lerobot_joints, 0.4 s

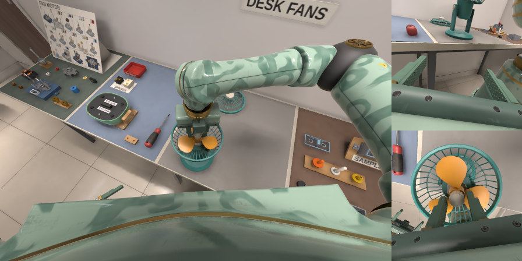R joints 84 18 -93 116 113 -108 -48, 333 -22 211, 0 0 -100, 2 -100 0, 38. L joints -37 26 4 80 162 -87 63, 162 256 10, 54 -84 -7, -84 -54 -4, 110. Torso joints 405. Base. Camera 110 -4 624, 49 -3 -87, -6 -100 0
{"right_j1.pos": 84.0, "right_j2.pos": 18.2, "right_j3.pos": -92.7, "right_j4.pos": 116.4, "right_j5.pos": 113.3, "right_j6.pos": -108.1, "right_j7.pos": -47.9, "right_grip.pos": 35, "left_j1.pos": -37.4, "left_j2.pos": 25.5, "left_j3.pos": 4.1, "left_j4.pos": 80.2, "left_j5.pos": 162.2, "left_j6.pos": -86.6, "left_j7.pos": 63.4, "left_grip.pos": 100, "t1.pos": 404.6, "forward.pos": 0.0, "left.pos": 0.0, "turn_left.pos": 0.0}

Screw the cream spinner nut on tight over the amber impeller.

{"right_j1.pos": 78.7, "right_j2.pos": 18.2, "right_j3.pos": -87.5, "right_j4.pos": 116.1, "right_j5.pos": 114.3, "right_j6.pos": -115.7, "right_j7.pos": -93.9, "right_grip.pos": 35, "left_j1.pos": -37.4, "left_j2.pos": 25.5, "left_j3.pos": 4.1, "left_j4.pos": 80.2, "left_j5.pos": 162.2, "left_j6.pos": -86.6, "left_j7.pos": 63.4, "left_grip.pos": 100, "t1.pos": 404.7, "forward.pos": 0.0, "left.pos": 0.1, "turn_left.pos": 0.0}
